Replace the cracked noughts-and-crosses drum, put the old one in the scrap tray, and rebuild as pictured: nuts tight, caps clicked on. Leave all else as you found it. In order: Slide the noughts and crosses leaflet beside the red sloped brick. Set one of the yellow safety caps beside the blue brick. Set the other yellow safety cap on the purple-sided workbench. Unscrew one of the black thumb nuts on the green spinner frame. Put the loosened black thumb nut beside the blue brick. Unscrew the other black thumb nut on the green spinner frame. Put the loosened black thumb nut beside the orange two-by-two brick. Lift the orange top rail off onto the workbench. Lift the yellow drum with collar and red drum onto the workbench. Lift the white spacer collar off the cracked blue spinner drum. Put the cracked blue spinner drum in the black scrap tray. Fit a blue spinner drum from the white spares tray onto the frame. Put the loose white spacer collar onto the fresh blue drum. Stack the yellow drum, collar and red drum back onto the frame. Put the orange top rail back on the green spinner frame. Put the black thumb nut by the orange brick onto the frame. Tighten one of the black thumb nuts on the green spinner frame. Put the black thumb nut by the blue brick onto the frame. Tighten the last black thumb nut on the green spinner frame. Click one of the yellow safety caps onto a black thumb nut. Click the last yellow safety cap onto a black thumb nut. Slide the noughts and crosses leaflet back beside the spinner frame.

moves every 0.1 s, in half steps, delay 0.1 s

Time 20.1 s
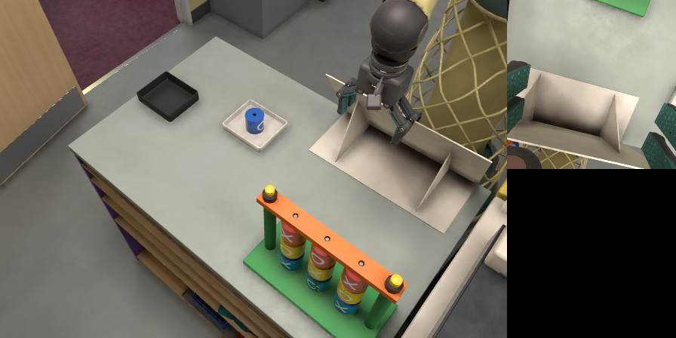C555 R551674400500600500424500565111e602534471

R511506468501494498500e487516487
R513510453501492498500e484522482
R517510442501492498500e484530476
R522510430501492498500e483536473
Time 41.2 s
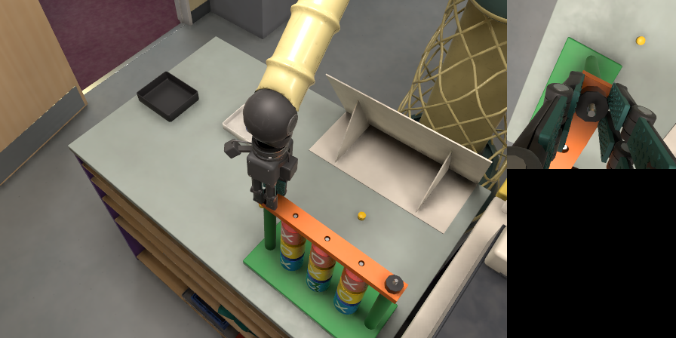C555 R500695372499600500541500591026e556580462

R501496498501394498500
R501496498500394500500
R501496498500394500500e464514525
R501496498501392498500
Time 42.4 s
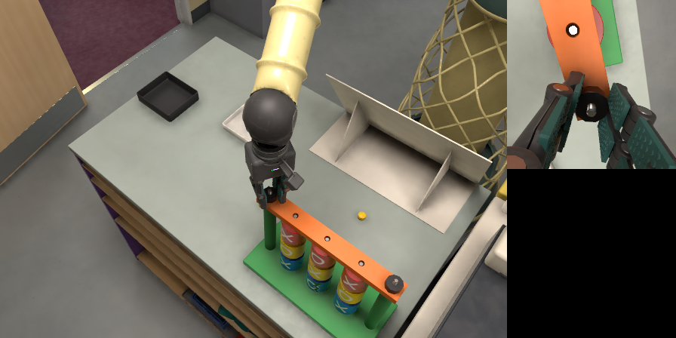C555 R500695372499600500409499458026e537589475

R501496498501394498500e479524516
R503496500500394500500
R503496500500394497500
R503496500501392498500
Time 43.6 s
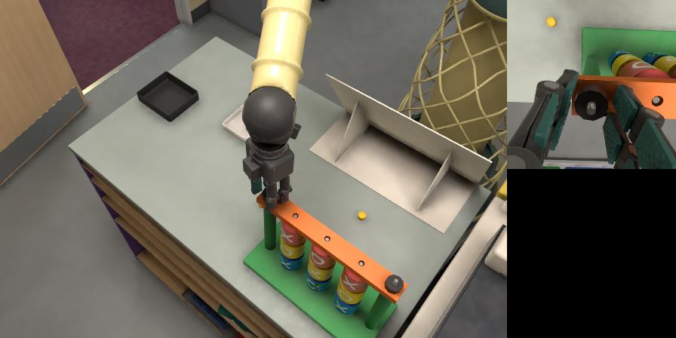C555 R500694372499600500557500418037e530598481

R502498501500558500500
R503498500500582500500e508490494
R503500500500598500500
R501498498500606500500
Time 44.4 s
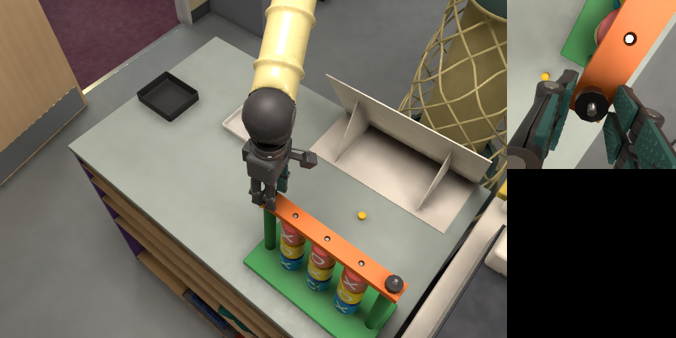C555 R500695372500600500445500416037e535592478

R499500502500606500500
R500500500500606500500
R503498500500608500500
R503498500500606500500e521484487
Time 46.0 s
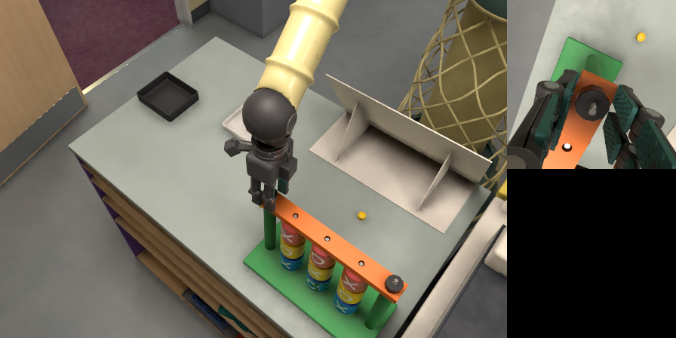C555 R500694372500600500562500579037e557580461

R501500498500604500500
R501500498500590500500e524500486
R502500501500572500500
R500498503500542500500
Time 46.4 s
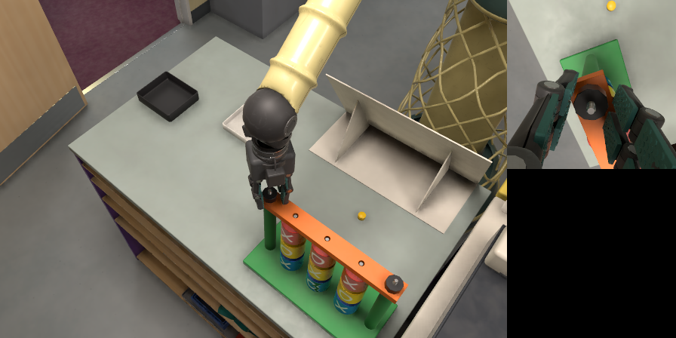C555 R500694372500600500599500514037e564580456

hold
hold
R501500498
R500500500500500500462
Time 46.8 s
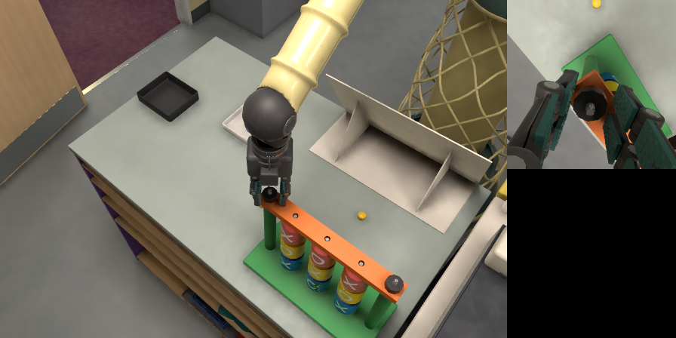C555 R500694372500600500600500496037e565580456

hold
hold
hold
R503500500500494500500
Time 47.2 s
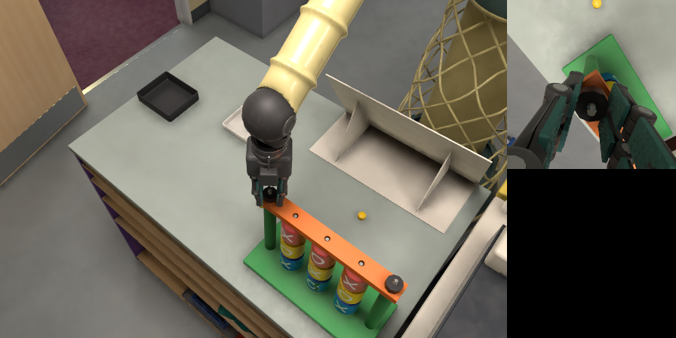C555 R500694372500600500600500496027e565580455

R503500500500470500500
R503500500500442500500
R501500498500418500500
R501500498500400500500
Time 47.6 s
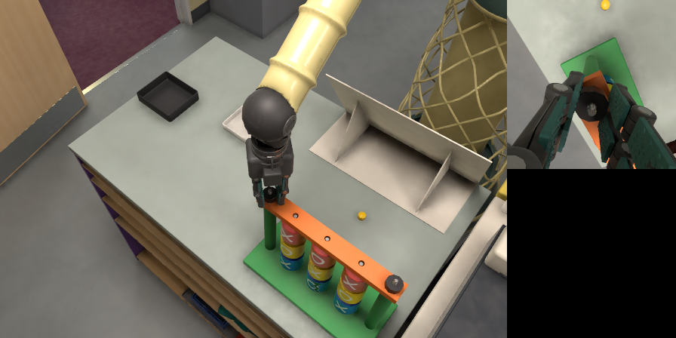C555 R500694372500600500598500518027e564580457

R501500498500394500500
R501500498500392500500e461502528
R501500498498392499500
R500500500498392499500
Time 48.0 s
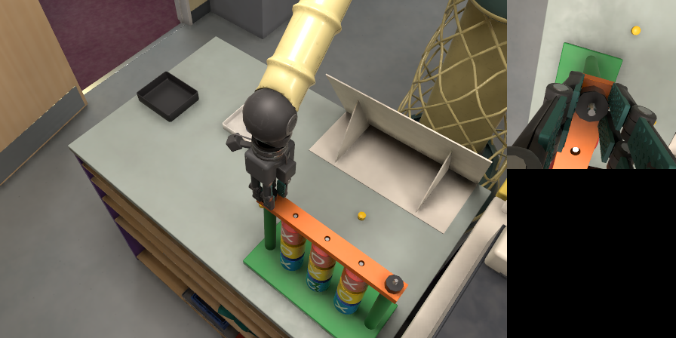C555 R500694372499600501559500581027e557580461

R500500500498392499500
R501500498498392499500
R501500498500394500500
R501500498501394498500e467516524
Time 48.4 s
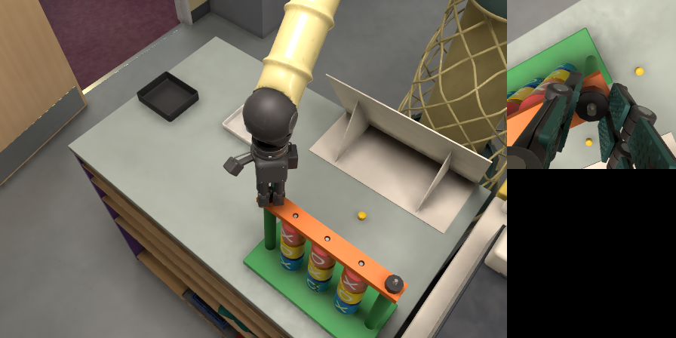C555 R500694372499600500481500598027e550582466

R501500498501394498500
R500500500501392498500
R500500500500392500500
R501500498498394499500
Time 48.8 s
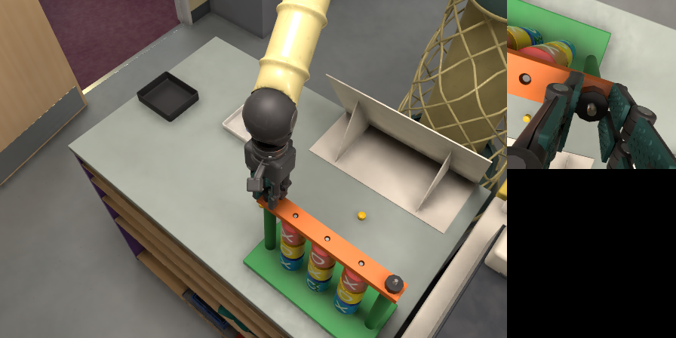C555 R500694372499600500416499555027e544585471

R501498498498394499500e471520520
R501498498500392500500
R500498500500392500500
R501498498500394500500
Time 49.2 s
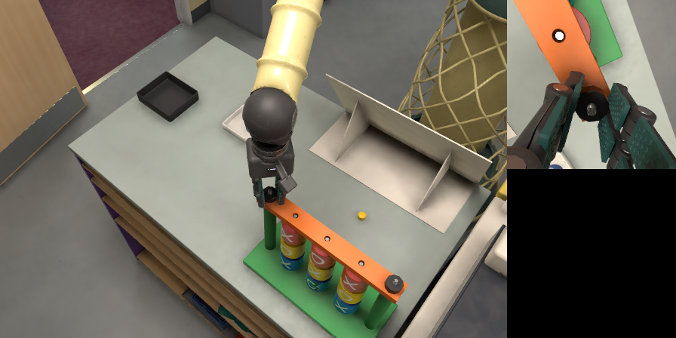C555 R500694372499600500403499477027e538588475

R501498498500394500500e476522516
R501498498501394498500
R500498500501392498500
R500498500500394497500
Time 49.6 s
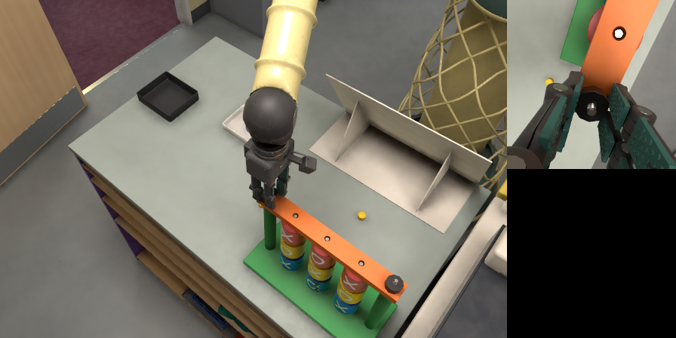C555 R500694372499600500449500414027e534592478

R501498498501394498500e483524514
R501498498500396500500
R500498500501408498500
R500498500501426498511
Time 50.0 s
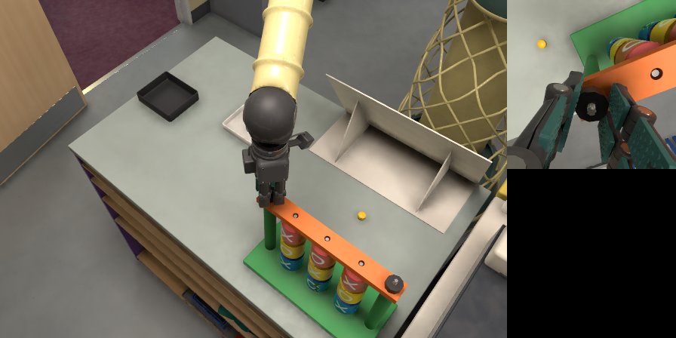C555 R500694372499600500526500403027e531596481

R501498498500460500500
R500500500500486500500
hold
R502500501500506500500
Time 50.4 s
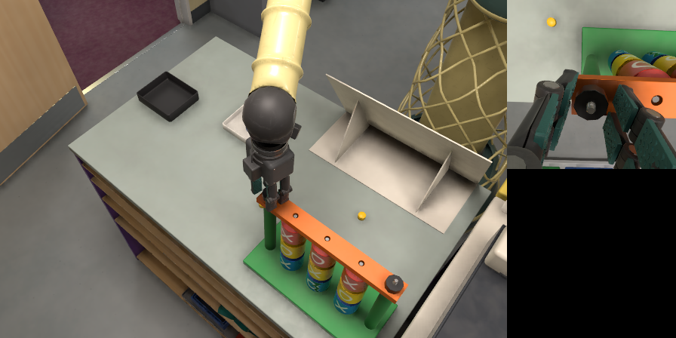C555 R500694372499600500557500418038e530598481

R503498500500530500500
R503498500500558500500
R503500500500584500500e508492494
R503500500500598500500
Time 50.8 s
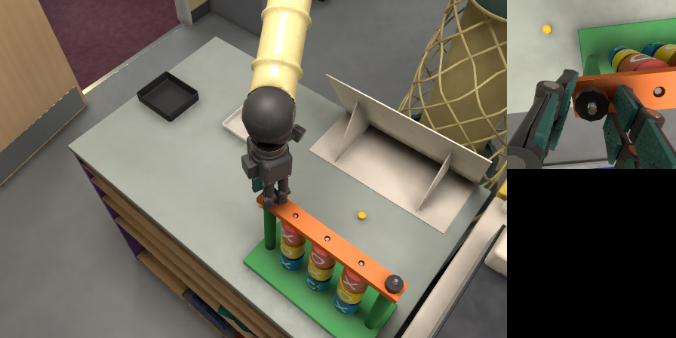C555 R500694372500600500538500407038e530596481

R500498500500606500500
R500496500500608500500
R503498500500606500500e515484489
R503498500500606500500
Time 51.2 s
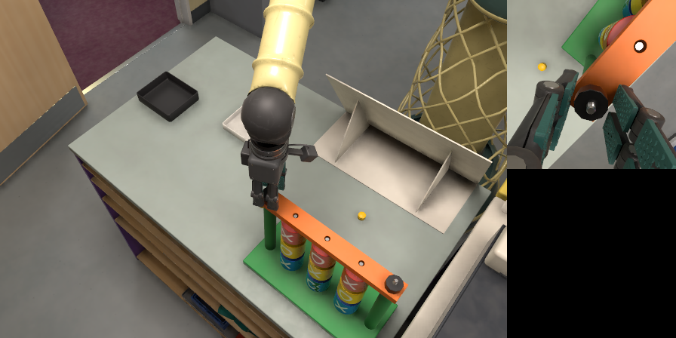C555 R500694372500600500462500407038e533593479

R500498500500606500500
R500498500500606500500
R503500500502606501500e520484485
R503498500502606501500
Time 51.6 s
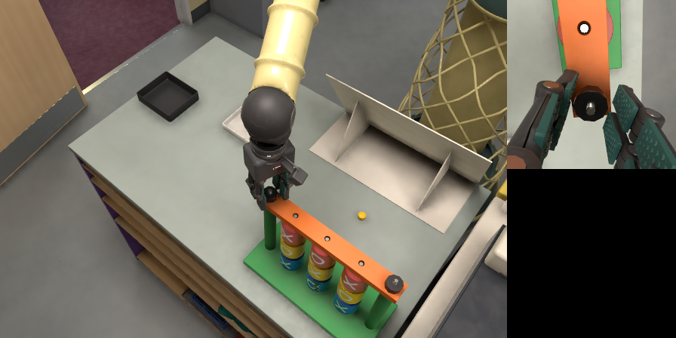C555 R500694372500600500407500463038e537589476

R500498500500606500500
R500498500500608500500
R502500501500606500500
R503500500500606500500
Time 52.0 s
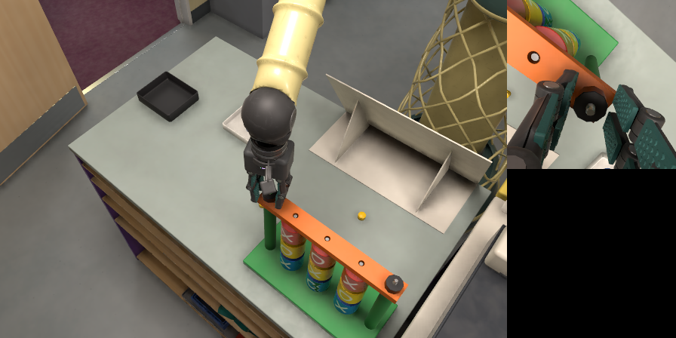C555 R500694372500600500409500542038e542585472

R503498500500606500500e522490482
R501498498500606500500
R500500500500608500500
R500500500500606500500
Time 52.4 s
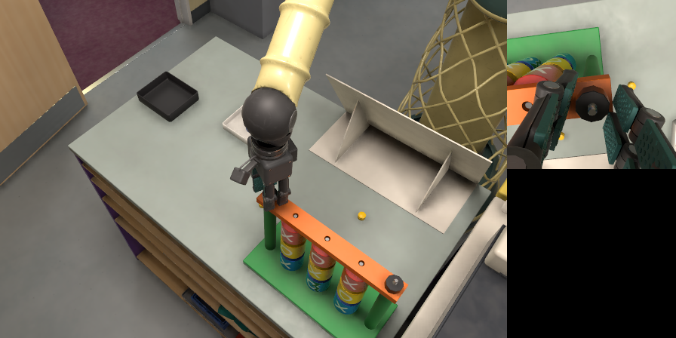C555 R500694372500600500467500594038e548582468

R503498500502606501500
R503498500502606501500
R503498500500606500500e529494480
R500500500500608500500
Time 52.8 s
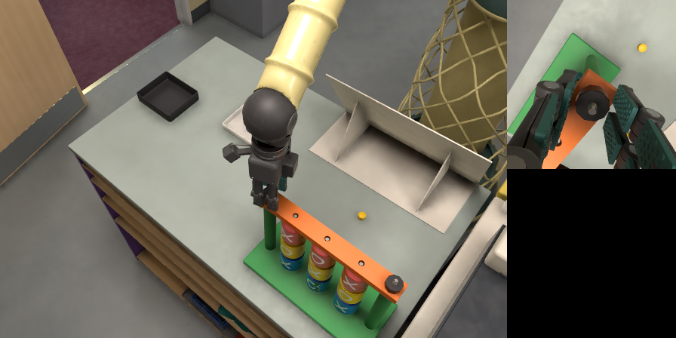C555 R500694372500600500545500589038e556580462

R499500502500608500500
R500500500500604500500
R503498500500590500500
R503498500502572501500
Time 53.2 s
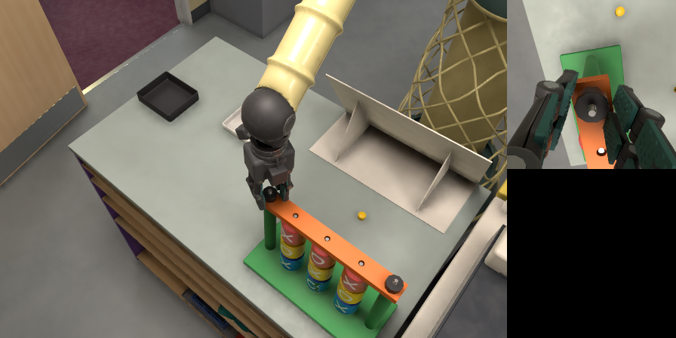C555 R499694372500600500596500529038e562580458

R500498500502542501500
R500500500
hold
hold
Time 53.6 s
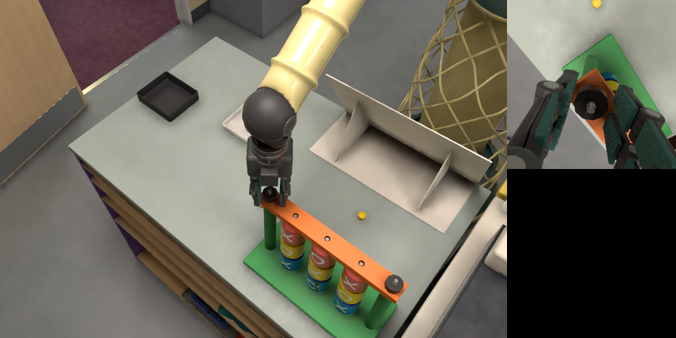C555 R500694372500600500600500496038e566580455

R502498501500500500462
hold
hold
R501500498
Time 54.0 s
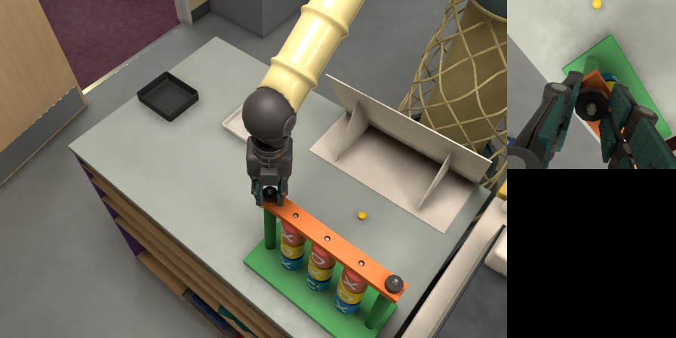C555 R500694372500600500600500496029e566580455

R501500498500494500500
R501500498500470500500e484500510
R501500498500442500500
R500500500498418499500
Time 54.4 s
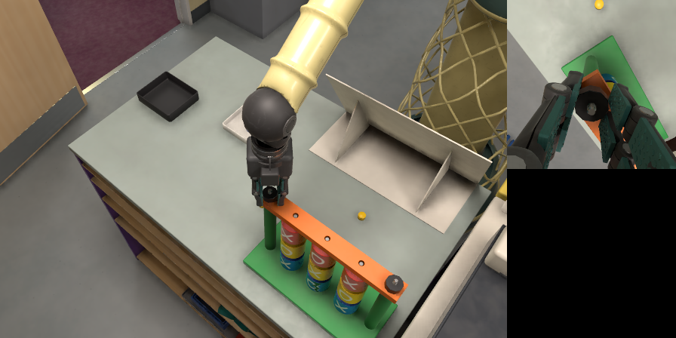C555 R500694372500600501600500505028e564580456

R500500500498402499500
R501500498498394499500
R501500498498392499500
R501500498498392499500e461504528
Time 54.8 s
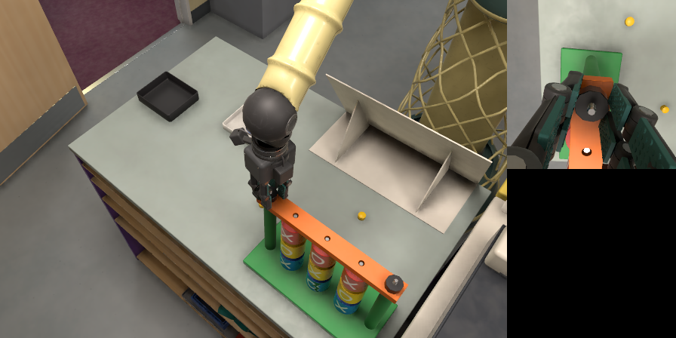C555 R500694372500600501573500568028e559580460

R501500498498394499500
R500500500498394499500
R500500500500394500500
R501500498500394500500e464514525
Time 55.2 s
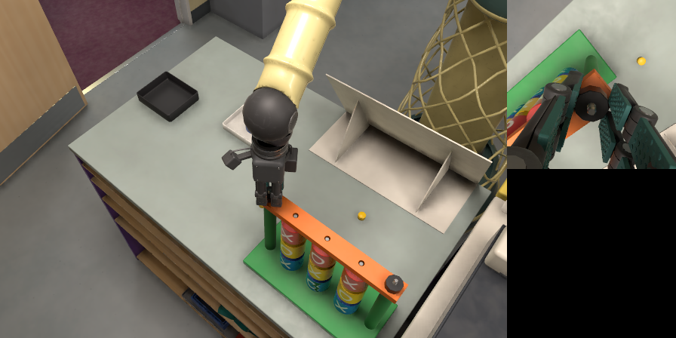C555 R500694372499600500501500600028e551581465

R501500498501392498500
R500500500501392498500
R500500500500394500500
R501500498500394500500
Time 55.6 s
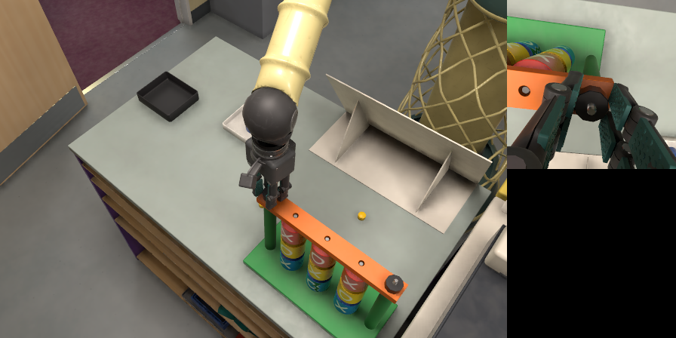C555 R500694372499600500429499570028e545584470

R501500498501394498500
R501500498500394500500e472522518
R501500498500392500500
R500500500500392500500
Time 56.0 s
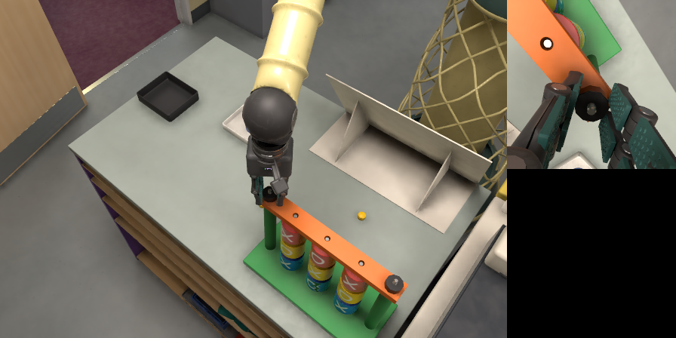C555 R500694372499600500400499498028e539587474

R501500498500392500500
R501500498500394500500
R501500498500394500500e477524515
R501500498500392500500
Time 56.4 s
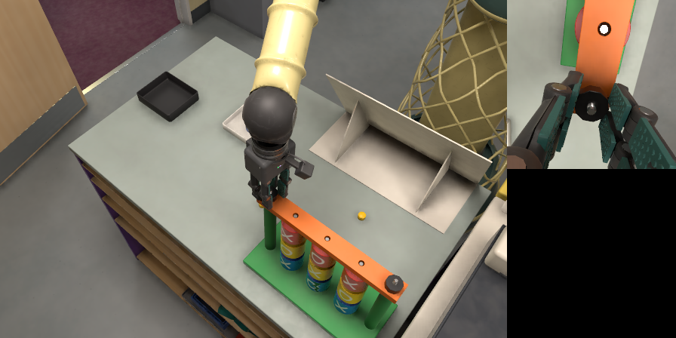C555 R500694372499600500433500426028e535591477

R500500500500392500500
R500500500500392500500
R501500498500396500500
R501500498500410500500e487520510
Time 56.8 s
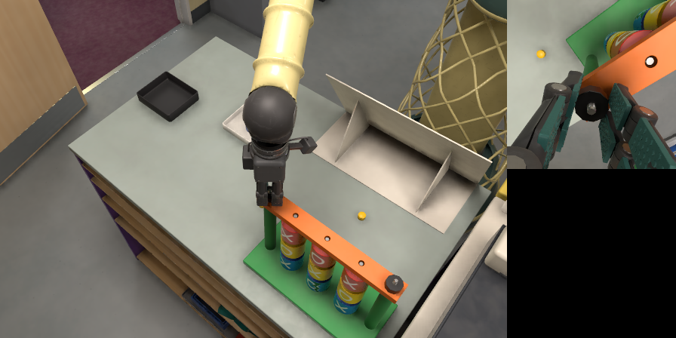C555 R500694372499600500507500400028e531595480

R501500498500428500510
R500500500500458500509
hold
R503498500
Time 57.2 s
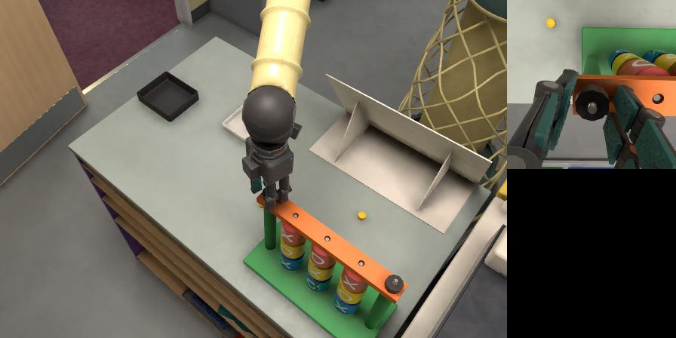C555 R500694372499600500556500417039e529598482

R503498500500504500500
R502498501500528500500
R500500500500558500500
R501500498500584500500
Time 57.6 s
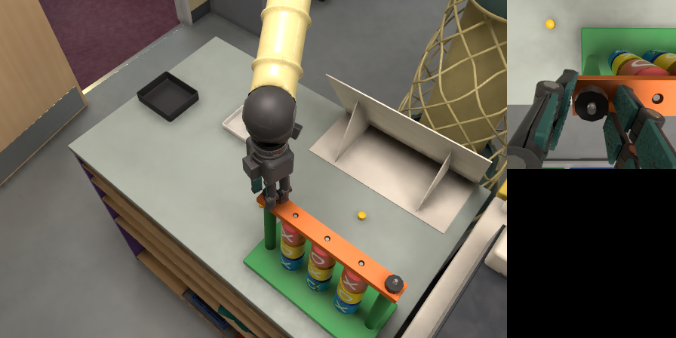C555 R500694372499600500550500413038e530597482

R503498500500600500500e509488492
R503496500500606500500
R502498501500606500500
R502498501500606500500
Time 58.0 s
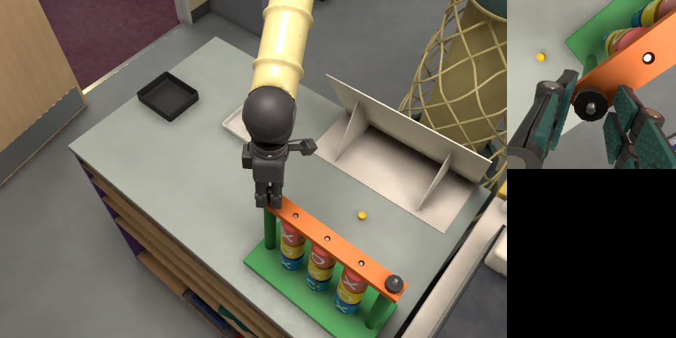C555 R500694372500600500482500402038e532594480

R503500500500608500500
R501498498500606500500e517484486
R500498500500606500500
R502500501500608500500
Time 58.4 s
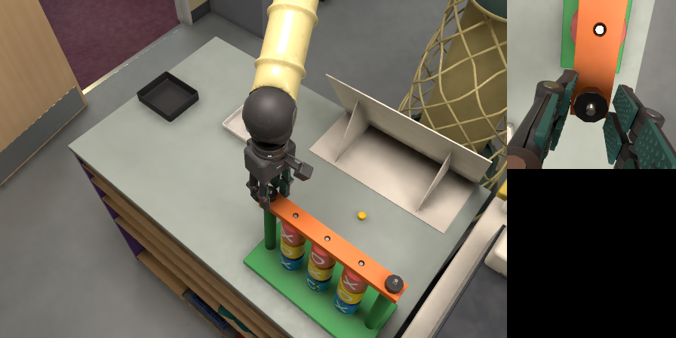C555 R500694372500600500417500445038e536590477

R503500500500608500500
R501498498500606500500e521486484
R501498498500606500500
R502500501500606500500
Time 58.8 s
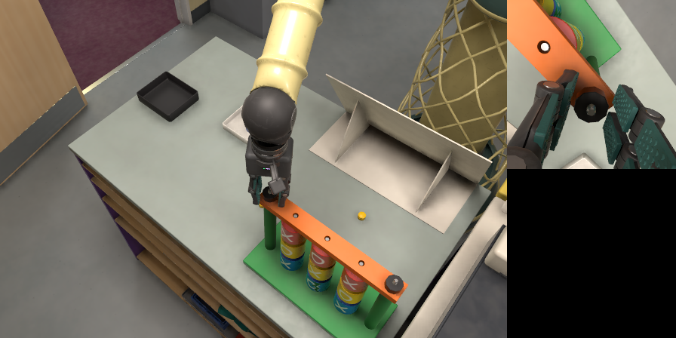C555 R500694372500600500403500522038e541586473

R502498501500606500500
R500498500500606500500e524488484
R501498498500606500500
R502500501501608498500
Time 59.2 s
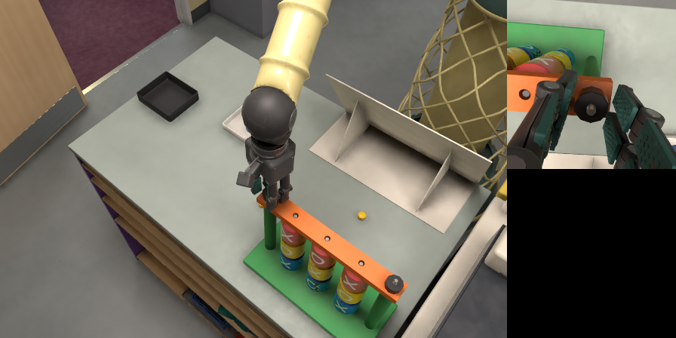C555 R500694372500600499448500586038e546583469

R503498500501606498500
R500500500502606501500
R501498498502606501500e531494479
R503498500500608500500
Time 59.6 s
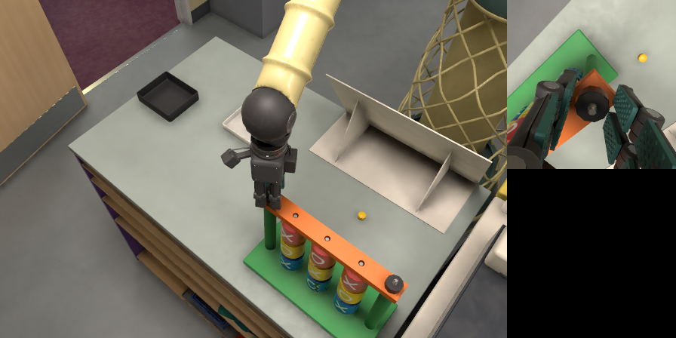C555 R500694372500600500526500597038e553581464

R502498501500606500500
R500500500500606500500
R500498500500604500500
R503500500502590501500
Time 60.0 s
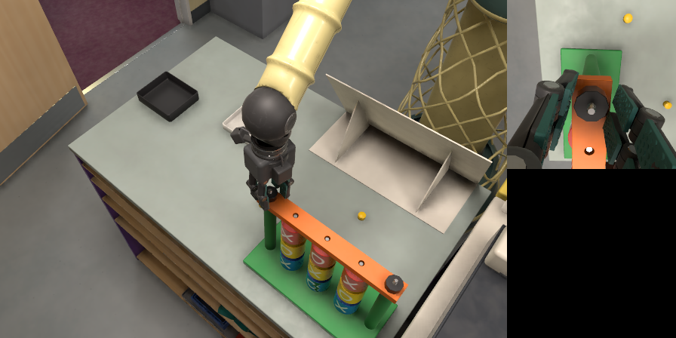C555 R500694372500600500588500547038e560580459

R503498500502572501500
R500500500500540500500
R499500502500514500500
R499500502
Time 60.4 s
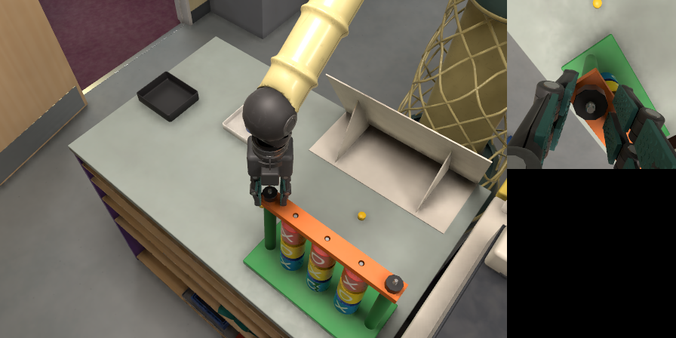C555 R500694372500600500600500497038e565580456

Re495500503
hold
hold
R500500500500498500462
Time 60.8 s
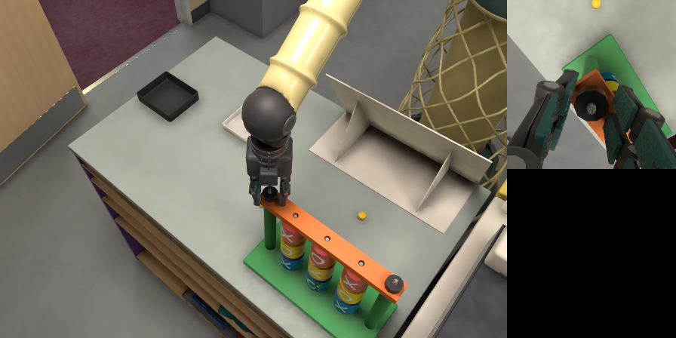C555 R500694372500600500600500495038e565580456

hold
hold
hold
R503498500500496500500
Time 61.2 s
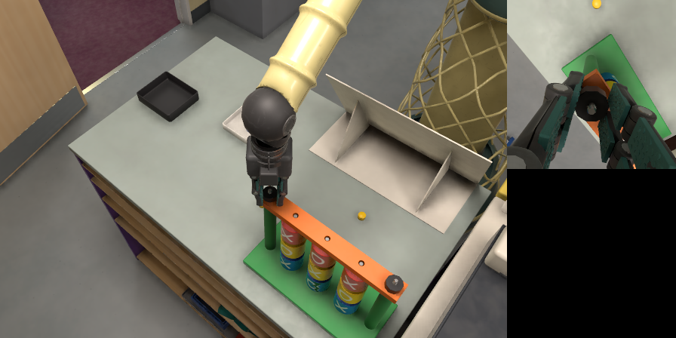C555 R500694372500600500600500496027e565580456

R503498500500472500500
R503498500500442500500
R502498501500416500500
R500498500500402500500
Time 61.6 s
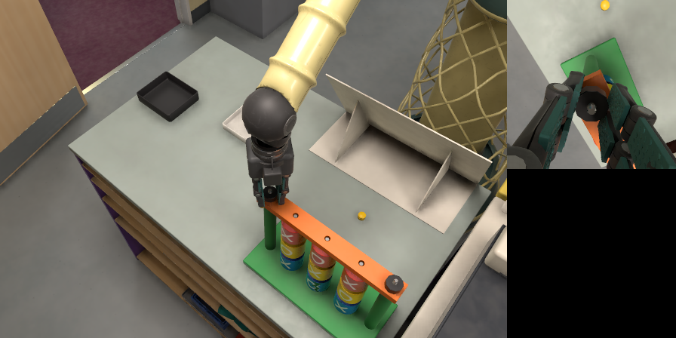C555 R500694372500600500598500518027e563580457

R500498500500396500500e466500526
R500498500498394499500
R500498500498392499500
R500498500498392499500
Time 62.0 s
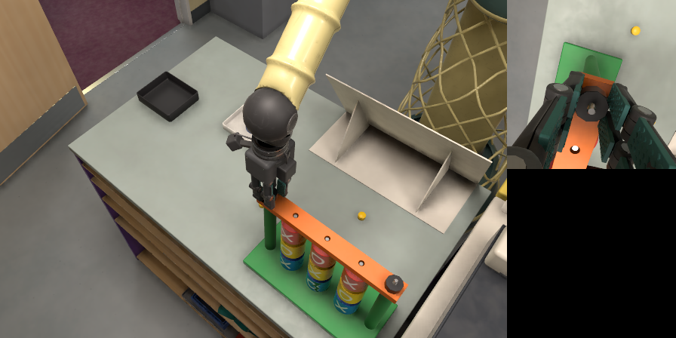C555 R500694372500600500558500581027e556580462

R501498498500394500500e464510525
R501498498500394500500
R500498500498394499500
R500498500498394499500
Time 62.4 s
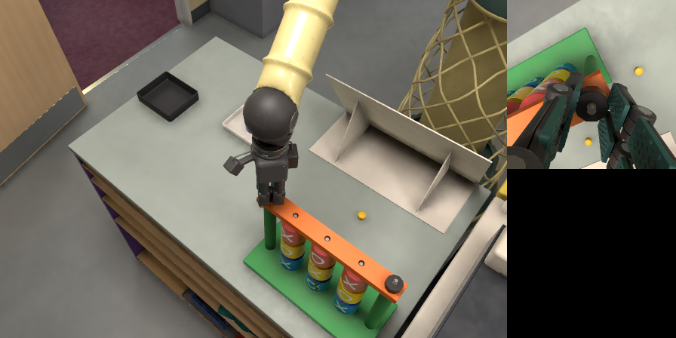C555 R500694372499600500481499598027e549582467

R500498500500394500500
R501498498500392500500
R501498498501392498500e471520520
R501498498500394500500
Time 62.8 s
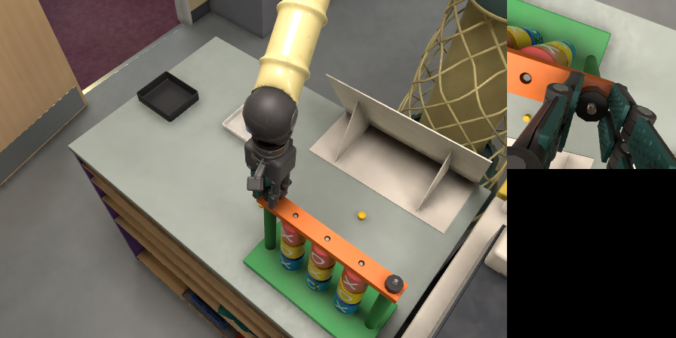C555 R500694372499600500416499555026e544584471

R500498500498394499500
R500498500498392499500
R501498498500392500500e475522518
R501498498500394500500
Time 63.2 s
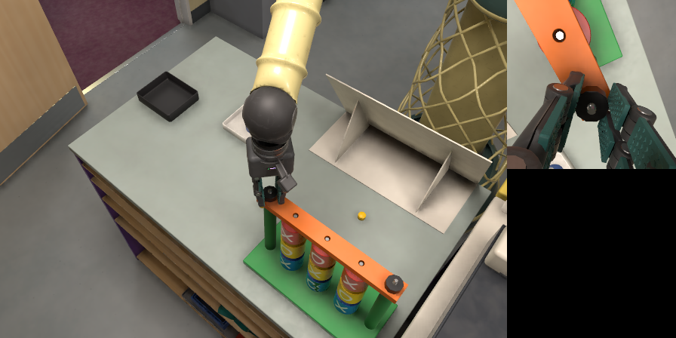C555 R500694372499600500403499477026e538588475

R501498498498394499500
R501498498500394500500
R500498500500394500500e481520513
R500498500501392498500
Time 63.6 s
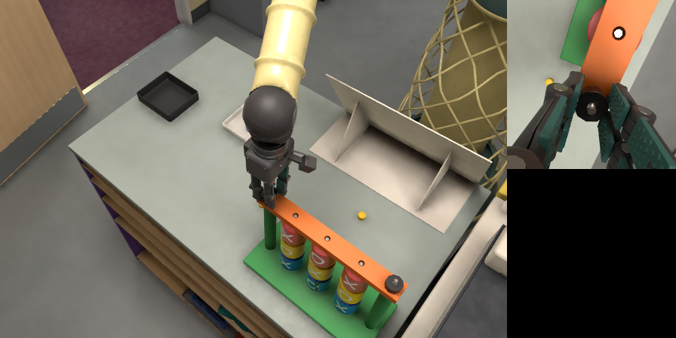C555 R500694372499600500449500414026e534592478

R500498500501392498500
R500498500500396500500e484522510
R501498498500410500500
R500498500500428500511
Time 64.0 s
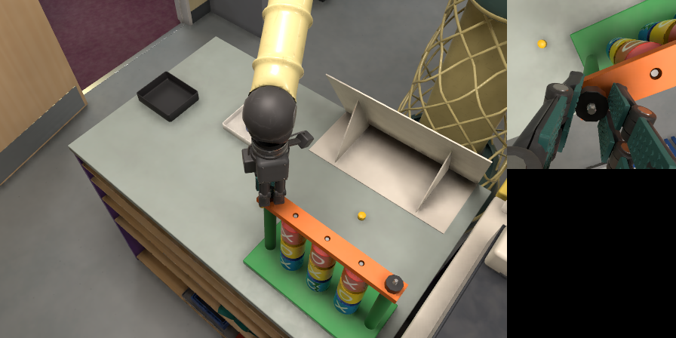C555 R500694372499600500526500403026e530596481

R500498500500458500500
hold
hold
R503500500500506500500
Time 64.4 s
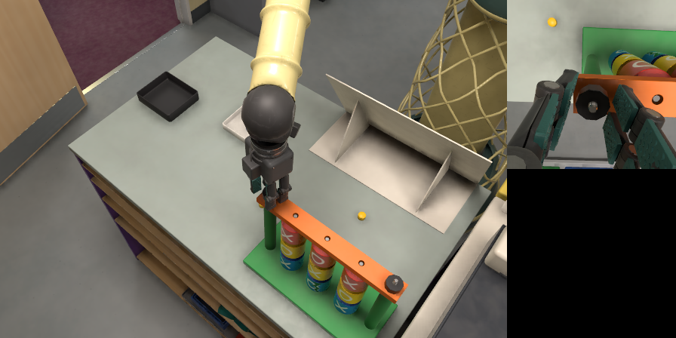C555 R500693372500600500557500418038e529598482

R503500500500530500500
R503500500500558500500
R502500501500582500500e508488494
R502498501500598500500
